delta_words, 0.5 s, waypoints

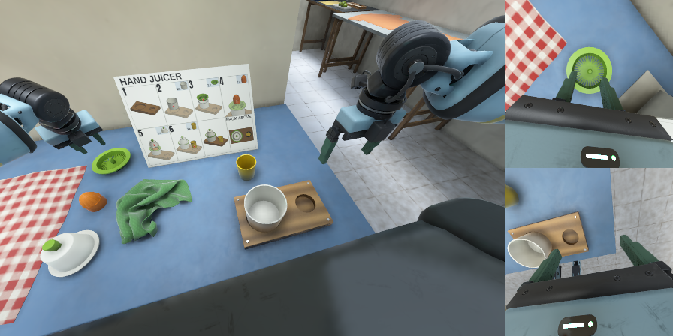R 228 300 280, 0 100 0, 97 0 25, 110. L -516 381 390, -30 91 29, 69 0 72, 43. Base. Head -15 52. Camera 496, 0 79 62, 100 0 0

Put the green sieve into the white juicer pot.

R right 0 L left 10 down 87 away 16 tipaway 0 E501500
